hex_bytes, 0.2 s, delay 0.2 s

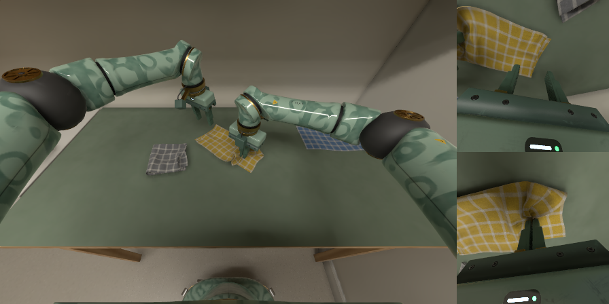R 57 437 355, -2 100 0, 81 2 -59, 2. L -90 362 465, 10 99 10, -81 2 59, 50. Base. Head 0 50. Camera 1254, 0 77 64, 100 0 0

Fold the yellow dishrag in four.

8078327F17FC7FA7FAD268008008008008008008C4800800800800800
